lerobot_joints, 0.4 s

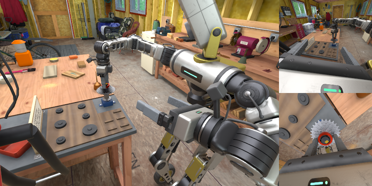R joints 105 79 -98 112 -85 95 65, 375 -370 132, 0 0 -100, -52 -85 0, 53. L joints 24 55 3 124 -54 60 -50, 374 155 324, 23 -97 -7, -94 -20 -27, 110. Torso joints 412. Base. Camera 573 421 549, -41 -76 -51, -89 46 2
{"right_j1.pos": 105.2, "right_j2.pos": 78.9, "right_j3.pos": -98.4, "right_j4.pos": 112.1, "right_j5.pos": -84.7, "right_j6.pos": 95.1, "right_j7.pos": 64.7, "right_grip.pos": 48, "left_j1.pos": 24.3, "left_j2.pos": 54.7, "left_j3.pos": 3.5, "left_j4.pos": 124.0, "left_j5.pos": -54.3, "left_j6.pos": 59.5, "left_j7.pos": -50.4, "left_grip.pos": 100, "t1.pos": 411.6, "forward.pos": 0.0, "left.pos": 0.0, "turn_left.pos": 0.0}

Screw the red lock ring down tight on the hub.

{"right_j1.pos": 107.4, "right_j2.pos": 79.2, "right_j3.pos": -100.9, "right_j4.pos": 112.2, "right_j5.pos": -84.5, "right_j6.pos": 94.4, "right_j7.pos": 10.0, "right_grip.pos": 48, "left_j1.pos": 24.2, "left_j2.pos": 54.6, "left_j3.pos": 3.5, "left_j4.pos": 124.1, "left_j5.pos": -54.4, "left_j6.pos": 59.5, "left_j7.pos": -50.5, "left_grip.pos": 100, "t1.pos": 412.2, "forward.pos": -0.2, "left.pos": 0.0, "turn_left.pos": 0.0}
